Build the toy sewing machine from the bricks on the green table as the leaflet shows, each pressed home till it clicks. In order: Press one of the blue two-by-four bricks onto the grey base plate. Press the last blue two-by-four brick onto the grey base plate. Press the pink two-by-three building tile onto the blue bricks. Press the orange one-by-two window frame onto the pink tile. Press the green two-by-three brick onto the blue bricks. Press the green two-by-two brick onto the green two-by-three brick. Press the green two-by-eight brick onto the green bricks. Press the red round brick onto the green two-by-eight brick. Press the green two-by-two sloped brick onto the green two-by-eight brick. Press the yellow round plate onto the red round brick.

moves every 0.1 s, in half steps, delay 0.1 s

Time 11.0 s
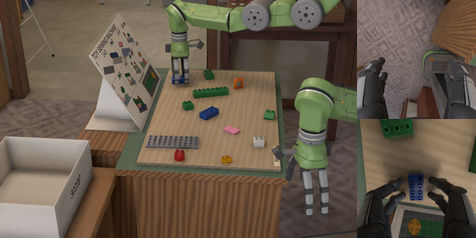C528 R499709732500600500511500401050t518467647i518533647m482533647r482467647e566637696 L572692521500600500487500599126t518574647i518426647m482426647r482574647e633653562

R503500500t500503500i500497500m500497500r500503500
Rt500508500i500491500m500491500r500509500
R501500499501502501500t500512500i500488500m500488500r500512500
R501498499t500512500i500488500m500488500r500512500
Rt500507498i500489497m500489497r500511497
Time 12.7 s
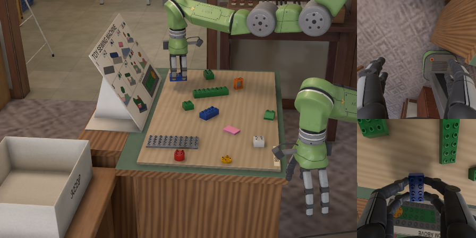C528 R496700715500600500508501400025t518480645i518521646m482520646r482480646e569639687 L572692521500600500487500599126t518574647i518426647m482426647r482574647e633653562

R489500386500506500500
R488500387499506501500e498506451
R488498387497508500500e496502453
R488498387499508499500e492498452
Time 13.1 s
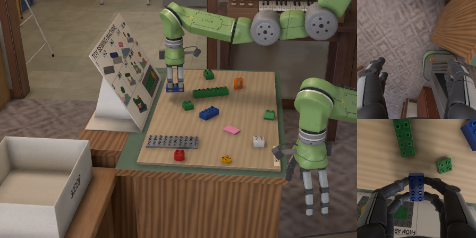C528 R493700692500600501504501400025t518480645i518521646m482520646r482480646e569642676 L572692521500600500487500599126t518574647i518426647m482426647r482574647e633653563

R488500387499506499500
R486498389499506501500
R486498389499506501500
R488500390500506500500
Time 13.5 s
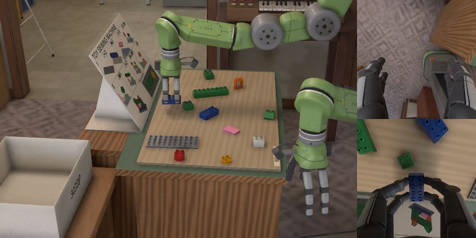C528 R490700668500600500499500400025t518480645i518521646m482520646r482480646e568642666 L572692521500600500487500599126t518574647i518426647m482426647r482574647e633653563

R486498389500506500500
R488498390499508501500
R486498389
R488500390499506501500
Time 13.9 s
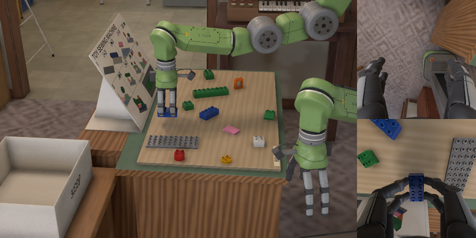C528 R487701643500600501493501400025t518480645i518521646m482520646r482480646e563640653 L572692521500600500487500599126t518574647i518426647m482426647r482574647e633653563

R488502396
R490508408497504500500
R493514435
R496516465
